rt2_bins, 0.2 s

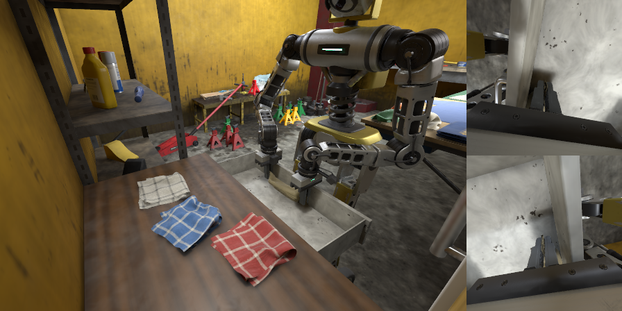R 251 -117 734, -4 0 -100, -100 0 4, 5. L 252 91 735, -3 0 -100, 100 0 -3, 5. Base. Camera 809 517 1269, -45 -76 -46, -85 52 -2

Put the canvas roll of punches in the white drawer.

0 128 129 124 128 126 128 244 127 127 124 126 128 128 255 128 128 128
